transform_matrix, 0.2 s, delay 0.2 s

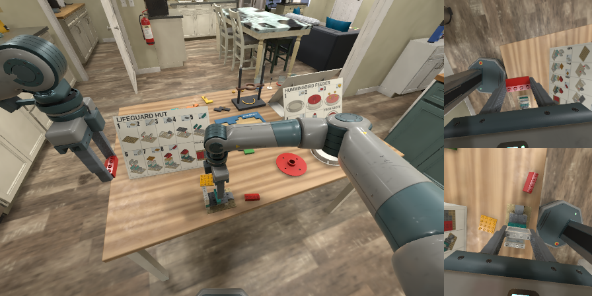R 515 17 111, 0 0 -100, -97 -26 0, 63. L 431 303 348, 0 0 -100, 96 27 0, 63. Base. Head 0 45. Camera 137 2 710, 71 0 -71, 0 -100 0
right matrix: 0.260 -0.965 0.000 0.515 -0.965 -0.260 -0.003 0.017 0.003 0.001 -1.000 0.111; gripper: 0.063
left matrix: -0.268 0.964 0.002 0.431 0.964 0.268 -0.002 0.303 -0.002 0.002 -1.000 0.348; gripper: 0.063
base: 0.000 0.000 0.000
head: 0.001 0.781

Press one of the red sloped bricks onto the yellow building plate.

right matrix: 0.260 -0.966 -0.001 0.517 -0.966 -0.260 -0.003 0.020 0.003 0.001 -1.000 0.097; gripper: 0.053
left matrix: -0.268 0.963 0.003 0.431 0.963 0.268 0.000 0.304 -0.001 0.002 -1.000 0.348; gripper: 0.053
